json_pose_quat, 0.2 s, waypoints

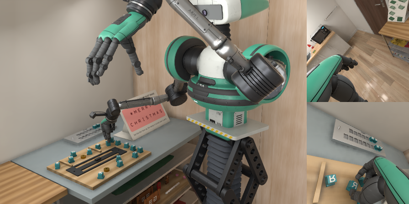R 253 -561 54, 0 3 -100, -10 -99 -3, 15, tips 15 26 124, 15 68 125, 7 43 74, -10 40 66, -22 39 59. L 562 248 575, 0 0 -100, -100 0 0, 96, tips 15 12 123, 21 -106 124, 4 -106 125, -13 -107 122, -28 -104 102. Base. Camera 875 902 728, -51 -81 -29, -84 54 -3
{"right": {"position": [0.253, -0.561, 0.054], "rotation": [0.013, -0.999, 0.052, 0.002], "gripper": 0.015, "thumb": [0.015, 0.026, 0.124], "index": [0.015, 0.068, 0.125], "middle": [0.007, 0.043, 0.074], "ring": [-0.010, 0.040, 0.066], "little": [-0.022, 0.039, 0.059]}, "left": {"position": [0.562, 0.248, 0.575], "rotation": [0.002, 0.707, -0.707, 0.000], "gripper": 0.096, "thumb": [0.015, 0.012, 0.123], "index": [0.021, -0.106, 0.124], "middle": [0.004, -0.106, 0.125], "ring": [-0.013, -0.107, 0.122], "little": [-0.028, -0.104, 0.102]}, "base": [0.000, 0.000, 0.000]}

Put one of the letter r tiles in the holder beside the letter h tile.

{"right": {"position": [0.252, -0.560, 0.042], "rotation": [0.013, -0.999, 0.052, 0.000], "gripper": 0.014, "thumb": [0.016, 0.026, 0.124], "middle": [0.006, 0.043, 0.074], "ring": [-0.010, 0.041, 0.066], "little": [-0.021, 0.039, 0.060]}}
